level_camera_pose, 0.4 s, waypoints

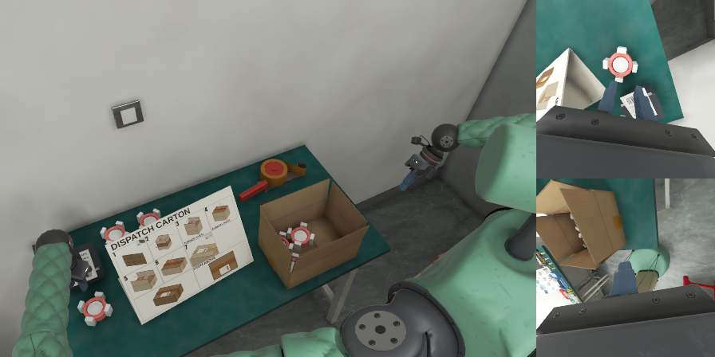R 503 1105 944, -44 87 -23, 76 50 41, 0. L -494 1207 613, 1 100 0, -98 1 21, 30. Base. Camera 1375, 4 75 65, 100 -5 0
R626776486456587477576550541000 L376802403501600500402501521030 B500500500

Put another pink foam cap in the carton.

R626776486456586477576550541000 L370818403500600500401500511030
